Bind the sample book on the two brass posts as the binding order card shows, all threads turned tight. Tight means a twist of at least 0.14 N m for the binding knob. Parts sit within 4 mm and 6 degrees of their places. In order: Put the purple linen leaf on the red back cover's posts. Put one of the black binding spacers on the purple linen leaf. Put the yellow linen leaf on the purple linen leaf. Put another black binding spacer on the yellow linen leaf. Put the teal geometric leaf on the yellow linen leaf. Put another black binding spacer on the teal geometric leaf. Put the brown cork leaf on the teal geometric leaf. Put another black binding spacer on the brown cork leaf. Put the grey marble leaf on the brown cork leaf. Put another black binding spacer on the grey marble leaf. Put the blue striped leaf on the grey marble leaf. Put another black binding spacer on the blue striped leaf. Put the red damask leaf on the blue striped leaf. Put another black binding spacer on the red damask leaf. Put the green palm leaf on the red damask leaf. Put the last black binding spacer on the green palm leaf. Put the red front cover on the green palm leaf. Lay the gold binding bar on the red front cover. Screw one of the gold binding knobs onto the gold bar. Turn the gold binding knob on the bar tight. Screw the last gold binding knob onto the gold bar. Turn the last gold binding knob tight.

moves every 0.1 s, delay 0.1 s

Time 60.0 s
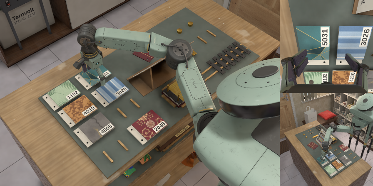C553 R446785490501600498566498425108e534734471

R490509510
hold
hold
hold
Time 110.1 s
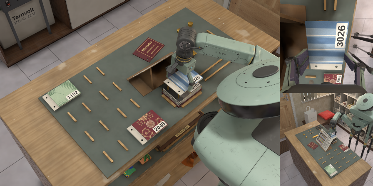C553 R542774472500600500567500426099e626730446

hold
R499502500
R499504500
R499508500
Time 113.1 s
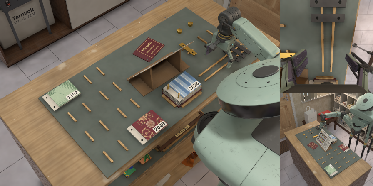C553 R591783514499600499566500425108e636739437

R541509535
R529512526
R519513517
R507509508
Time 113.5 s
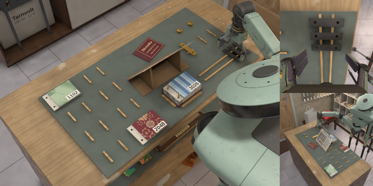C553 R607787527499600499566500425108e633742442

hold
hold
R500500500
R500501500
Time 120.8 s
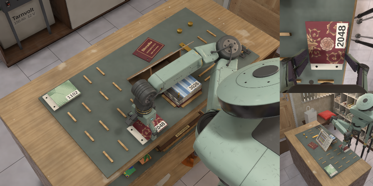C553 R503793426500600500566500425105e580729472

hold
hold
hold
hold
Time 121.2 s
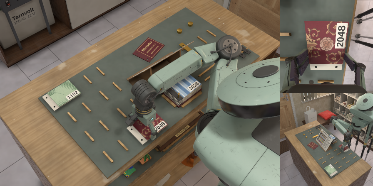C553 R503793426500600500566500425099e580729472

R500492500
R501482501
R504469507
R509462515
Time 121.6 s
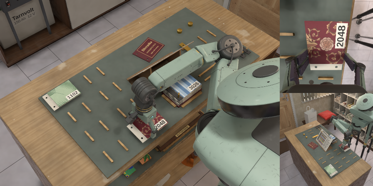C553 R503786426500600500566500425099e582727471

R516464526
R522473535
R528481542
R530487543
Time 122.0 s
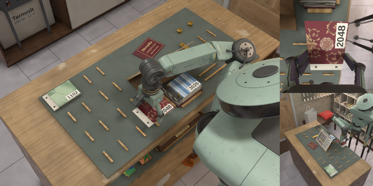C553 R510775437499600500566500425099e592728468

R533492543e544505479
R534496542e543498474
R536498541e542493469
R536500540e536500473
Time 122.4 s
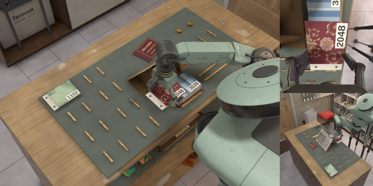C553 R524772454499600499566500425099e610731460

R537503540e533499472
R535505537e527499475
R527507527e519501482
R518507517
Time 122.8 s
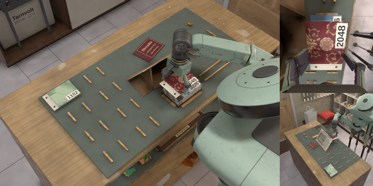C553 R538773469499600499566500425099e623731449

R508505508
hold
hold
hold
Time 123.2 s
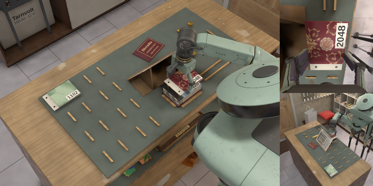C553 R542775473500600500566500425099e626733447

hold
R500502499500499500500
R500504499
R500508500
R499511500
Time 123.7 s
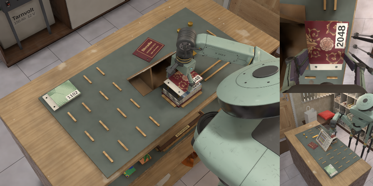C553 R542775472500600500567500426099e626733447

R499516500
R500519500
R501515500
R501512499500500499510
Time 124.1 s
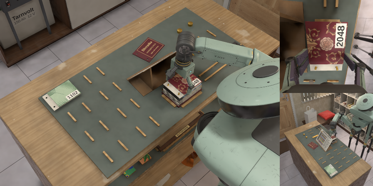C553 R542782472499600500567501426100e627737447

R499505500500500500508
R500502500
hold
hold
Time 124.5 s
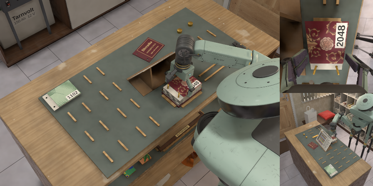C553 R541784472500600500567500426108e627737448

hold
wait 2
R504493504
R510487509
R522485519e509488485
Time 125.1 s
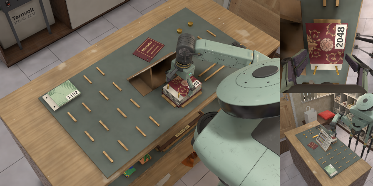C553 R543781474500600500567500426108e628737446

R533489529e513485478
R540494536e514494480
R542500537e513506485
R543504537
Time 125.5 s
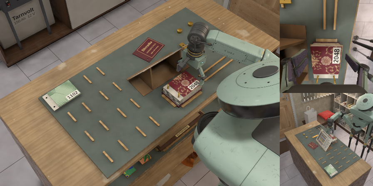C553 R556778485499600500567500426108e632733440

R544505537e508500488
R544505538e505492489
R544505538501501499500e503494493
R543505537
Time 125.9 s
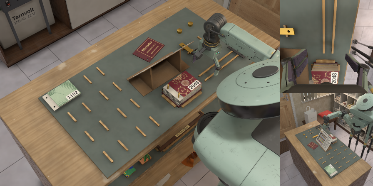C553 R576781502499600499567500425108e635734435

R543505537
R543505537
R542505537
R542506537
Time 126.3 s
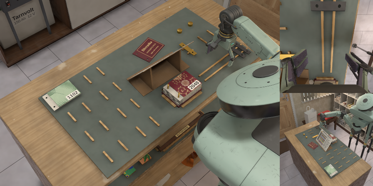C553 R592782515499600499566500425108e635736437

R543506537
R542507537
R540509535
R529512526
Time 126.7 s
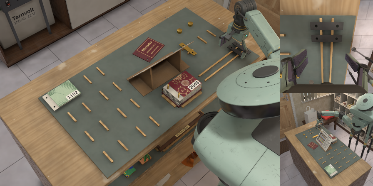C553 R611785531499600499566500425108e631739444

R518513517
R506509508
hold
hold
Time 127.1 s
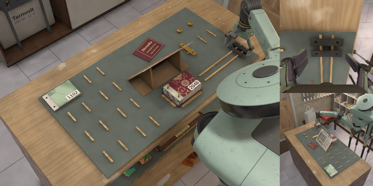C553 R616789535499600500566500425108e629741447

R500500500
R500501500
R500506500
R499511499501501500500
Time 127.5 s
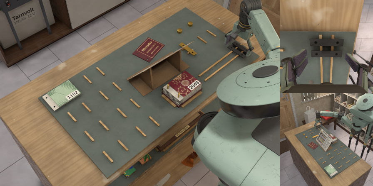C553 R616789535500600500566500425108e629741447

R499511499
R499508499500500500482
hold
R500501500
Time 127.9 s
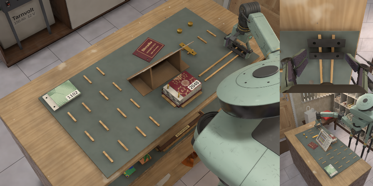C553 R616793535500600500566500425107e630743446

R500499500
hold
hold
hold
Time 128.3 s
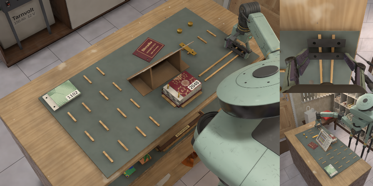C553 R616793535500600500566500425099e630743446

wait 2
R499491500
R497482497
R486475489
R475476478
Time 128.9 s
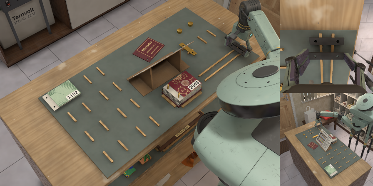C553 R614787533500600501566501425099e630740445

R465482469
R460489465
R456493463
R456493462
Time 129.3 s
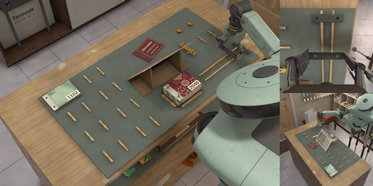C553 R600782522501600501566501425099e633737440

R456493461
R456493462
R456494463
R457494463
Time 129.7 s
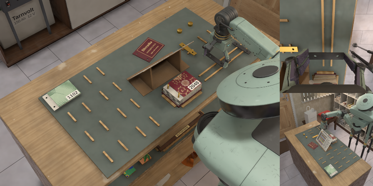C553 R582779507501600501566500425099e636734435

R456493462
R455493462
R455493462
R456493463
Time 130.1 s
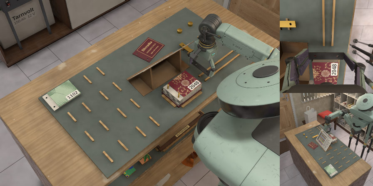C553 R564776491501600501566500425099e634730435

R455493462e487484509
R457493463e484482510
R457495463e482486514
R458498464e481500523
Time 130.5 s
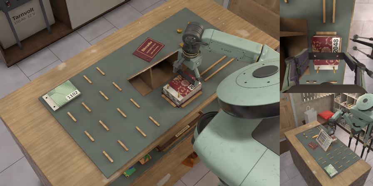C553 R547773476501600501566500425099e629724438

R466504471e484507523
R479507482
R490505491
hold
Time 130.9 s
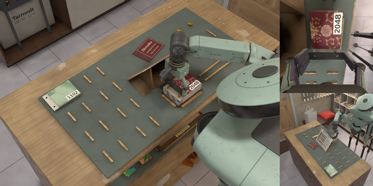C553 R535775466501600501566500425099e622724446

R499500500
hold
hold
R500503500
R500505501
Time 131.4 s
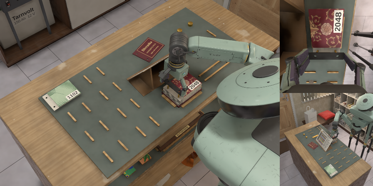C553 R534775466500600500566500425099e622724447

R500508501
R500510500
R500515499
R500517500
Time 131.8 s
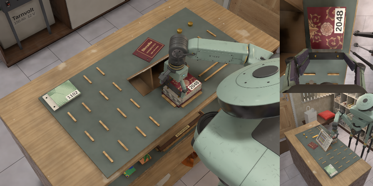C553 R534778466500600500566500425099e622725447

R500514500
R500508500500500500510
R500503500500500500508
R500501500
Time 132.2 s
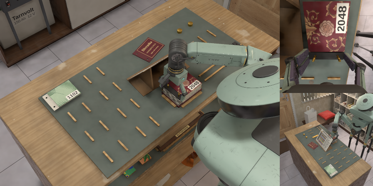C553 R534783466500600500566500425102e623727448

R500501500
hold
hold
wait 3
R496493496
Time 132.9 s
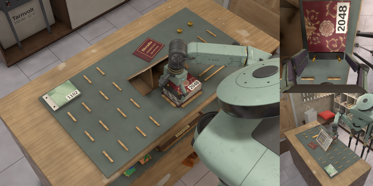C553 R534784466500600500566500425107e623727448

R490487491
R478485481
R466489473e471496524
R455494471e458501534
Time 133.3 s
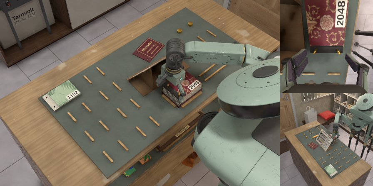C553 R528779461500600501566500425107e616724453

R449499474e448507539
R448502480e444502533
R446503483e442499527
R446504489500500501500e441506524
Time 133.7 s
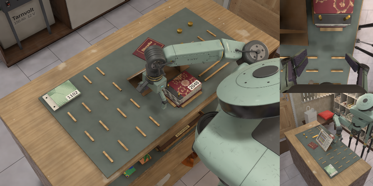C553 R510778452501600500566500425107e599725464

R443504493e439508521
R443504500
R444503505
R444504510
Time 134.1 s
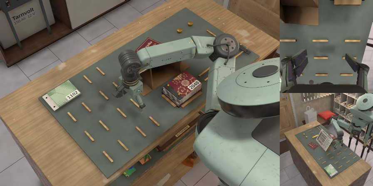C553 R485780449501600500566499425107e569726473

R444504512
R444504514
R443503514
R445503514
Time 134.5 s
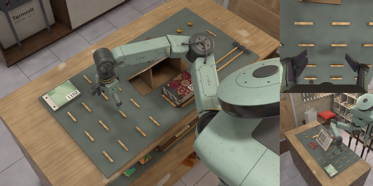C553 R465781453501600500566499425107e552726473

R445504514
R445504514
R444503514
R445503514
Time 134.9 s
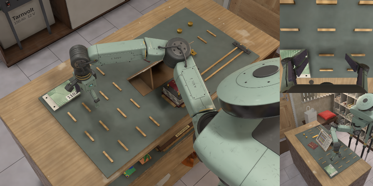C553 R442783458501600499566499425107e531729469

R445504515
R445506515
R448508514
R462511510
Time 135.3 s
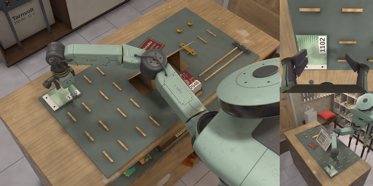C553 R417785464501600499566499425107e502736453

R478512506
R490508505
hold
hold
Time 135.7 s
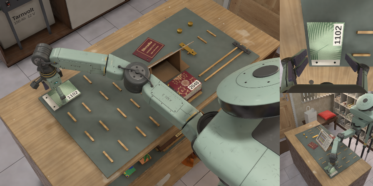C553 R408789466501600500566499425107e496739447

hold
hold
R500507501
R501513502
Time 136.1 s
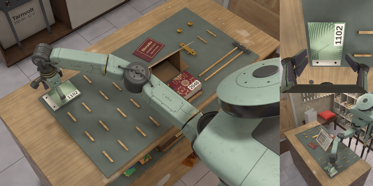C553 R408789466500600500566500425107e496739448

R501514501
R500509501500500501482
hold
hold
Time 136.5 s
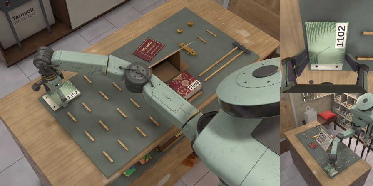C553 R408793466500600500566500425106e497741450

hold
R500490500
R503479499
R513467495
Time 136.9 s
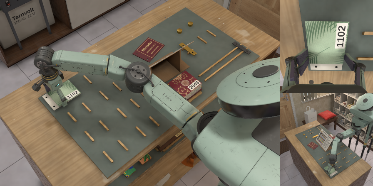C553 R408792467499600500566500425099e497740450

R526464492e527475518
R540472488e543474528
R551486484499500499500e552479532
R557495482
